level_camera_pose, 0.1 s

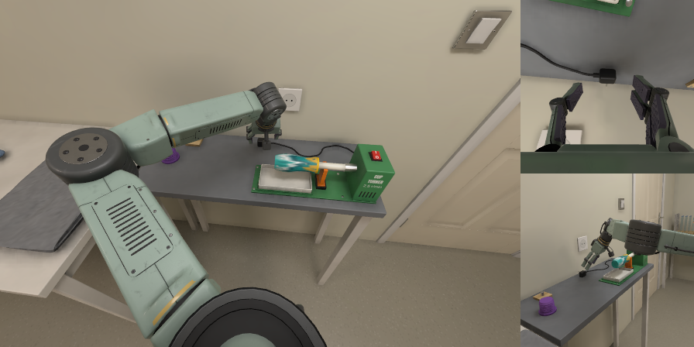R 12 440 607, -3 82 57, -100 0 -5, 80. Base. Head -8 46. Camera 524, 0 72 69, 100 0 0
R503610402497582557400500495080 B500500500 E500500

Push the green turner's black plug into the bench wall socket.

R502611402498582557400500498065
